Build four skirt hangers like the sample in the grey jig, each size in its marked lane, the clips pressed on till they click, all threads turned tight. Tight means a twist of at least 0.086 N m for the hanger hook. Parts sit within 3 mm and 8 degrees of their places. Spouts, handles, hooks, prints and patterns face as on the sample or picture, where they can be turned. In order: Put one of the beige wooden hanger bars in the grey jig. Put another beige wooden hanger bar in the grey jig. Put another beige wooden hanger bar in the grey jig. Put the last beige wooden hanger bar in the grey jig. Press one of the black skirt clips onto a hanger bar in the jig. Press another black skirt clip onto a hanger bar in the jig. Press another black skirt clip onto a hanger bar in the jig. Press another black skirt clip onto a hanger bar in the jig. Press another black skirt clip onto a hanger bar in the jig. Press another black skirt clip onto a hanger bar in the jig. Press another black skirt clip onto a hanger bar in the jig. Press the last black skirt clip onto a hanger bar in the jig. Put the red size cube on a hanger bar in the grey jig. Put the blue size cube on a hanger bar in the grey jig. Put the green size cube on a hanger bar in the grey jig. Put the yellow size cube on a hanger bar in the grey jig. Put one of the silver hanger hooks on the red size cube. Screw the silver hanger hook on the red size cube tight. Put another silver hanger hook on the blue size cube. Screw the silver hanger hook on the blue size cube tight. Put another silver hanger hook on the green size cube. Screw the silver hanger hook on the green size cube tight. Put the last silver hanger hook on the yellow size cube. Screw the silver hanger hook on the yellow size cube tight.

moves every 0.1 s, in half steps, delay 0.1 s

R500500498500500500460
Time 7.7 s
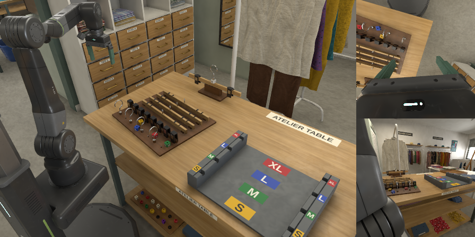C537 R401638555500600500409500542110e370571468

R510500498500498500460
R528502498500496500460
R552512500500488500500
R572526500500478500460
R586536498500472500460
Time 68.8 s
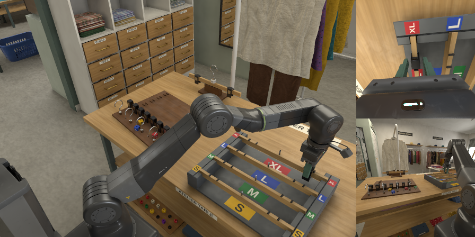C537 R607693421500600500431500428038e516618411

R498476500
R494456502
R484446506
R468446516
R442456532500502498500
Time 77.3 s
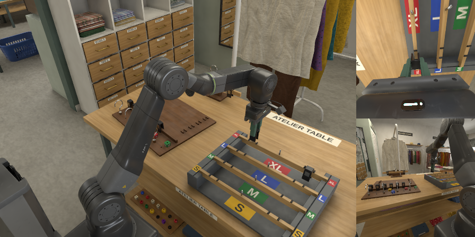C537 R566678460500600500431500428021e485593423

hold
hold
R496498500
R494498500
hold
hold
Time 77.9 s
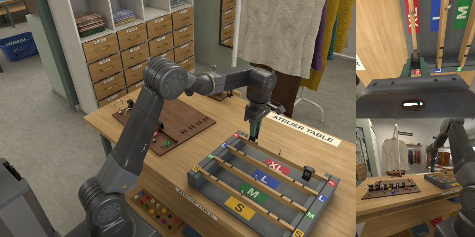C537 R566678461500600500431500428021e485593423

hold
R498510500
R498522498
R498530498
R498530500
R498532500
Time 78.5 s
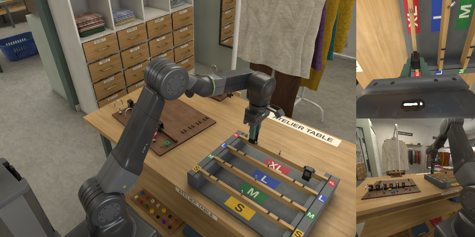C537 R566683460500600500431500428021e486594424

R498534500
R498530498
R498526498
R498524500
R498520500
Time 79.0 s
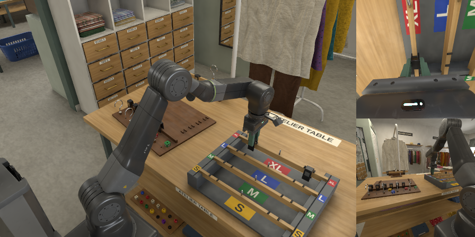C537 R566692460500600500431500428021e488596425

R498522500
R498530500
R498532500
hold
R498530500
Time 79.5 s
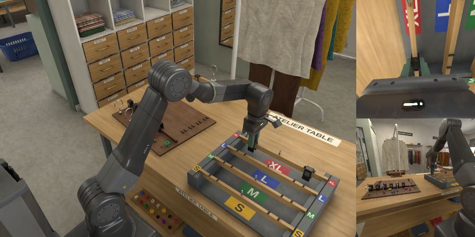C537 R566693460501600500431501428021e489596426

hold
R498528500
R498516500
R498502500498500502517
R498500500
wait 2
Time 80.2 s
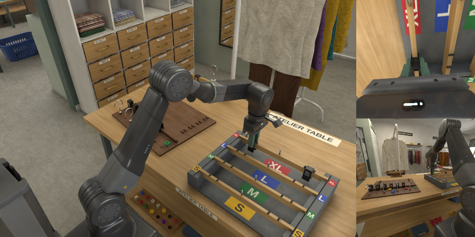C537 R566693460500600499431499428021e489597426

hold
hold
hold
hold
R498478500
R496458500
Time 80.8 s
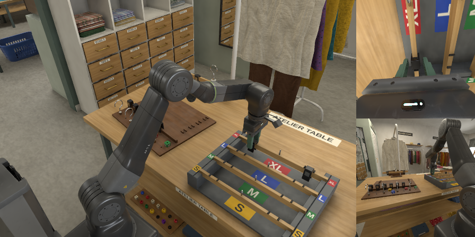C537 R566693460500600500431500428038e489597426

R486442504
R472436510
R446446522500502500500
R424464534
R410482540500502500500
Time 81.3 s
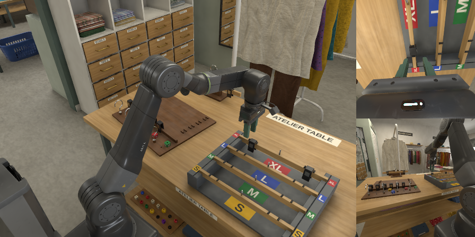C537 R559679463500600500430500428038e481591424

R404494540500502500500
R404500540500504500500
R404504540
R404506542500502500500
R404504542
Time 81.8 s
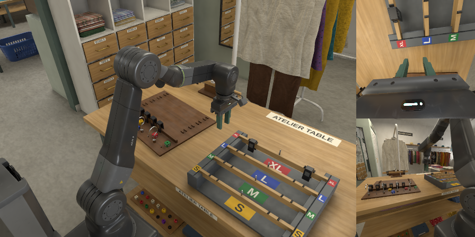C537 R534677475500600499429500430038e465583424

R406504540502502502500
R406504540502504502500
R406504540
R404504540500502500500
R404506540500502500500
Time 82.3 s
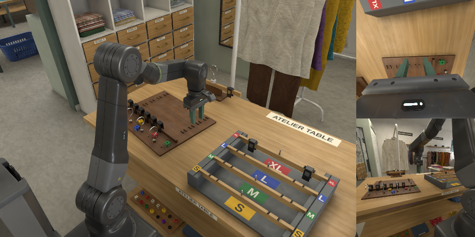C537 R508679487500600500427500432038e453580424

R406506540500504500500
R406506540
R408508538500502502500
R418512534
R430516530502502502500
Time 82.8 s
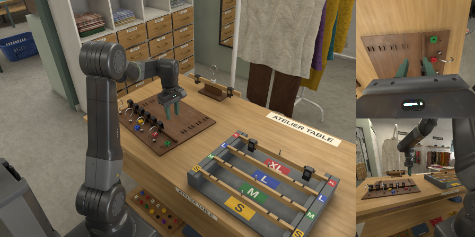C537 R481681498501600499425500434038e443579426

R446522522502502500500
R462528514
R478526508
R490520502500502502500
R498510500
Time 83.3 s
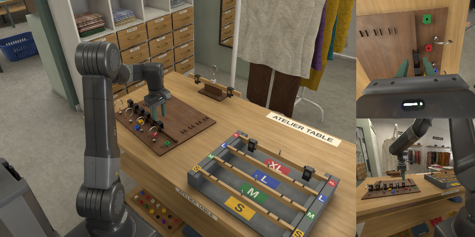C537 R468688504501600500425500434038e438581431

R500502498
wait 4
R502498498
hold
hold
hold
R500512496
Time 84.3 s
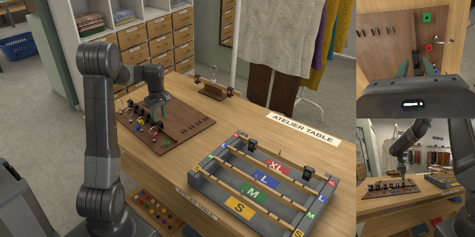C537 R468689504500600500424500435038e439581432

R500526496
R500532498
R500530498
R500524498
R500520498
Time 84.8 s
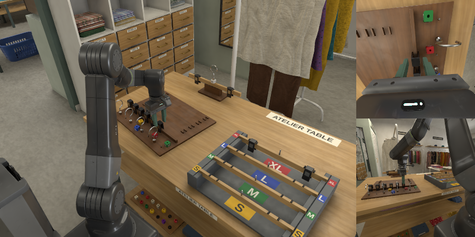C537 R468696504500600500424500435038e439583435

hold
R500502498
hold
R500498498500498498462
hold
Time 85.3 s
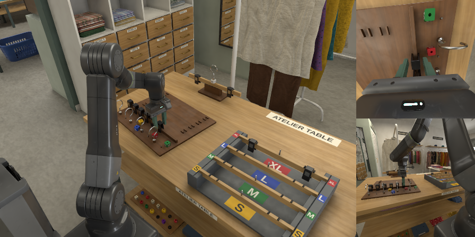C537 R468699504500600500424500435038e439584437

R498498498502500500500
hold
hold
hold
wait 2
R500478498
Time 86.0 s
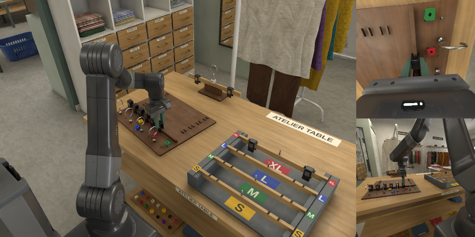C537 R468699504500600500424501435021e439583436

R502456496
R512434488
R524420478
R546428462500498500500
R566448446
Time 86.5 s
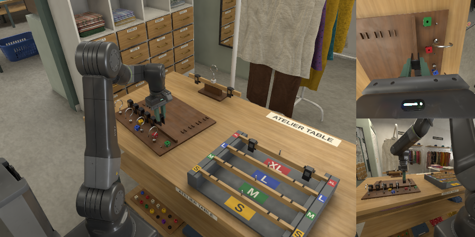C537 R470685502500600501424501435021e439579428

R578468438
R582482434498498500500
R584490432
R584492432500498500500
R582492432
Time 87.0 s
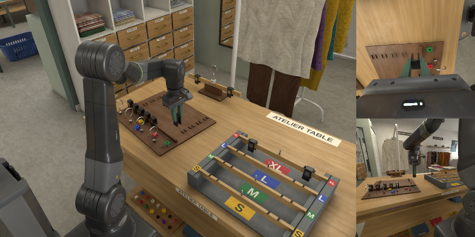C537 R491677485500600500426500433021e445576418

R582492434500498498500
R584494434
R584494434500498498500
R582492432
R582492432498498500500
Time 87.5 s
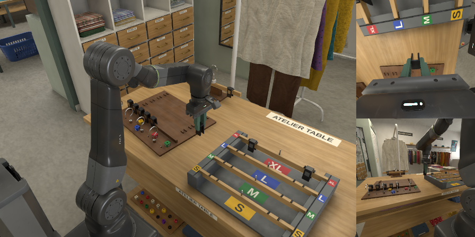C537 R515675467500600501427500432021e452576412

R582494434
R582494434500498498500
R582492434500498498500
R582492432
R582494434
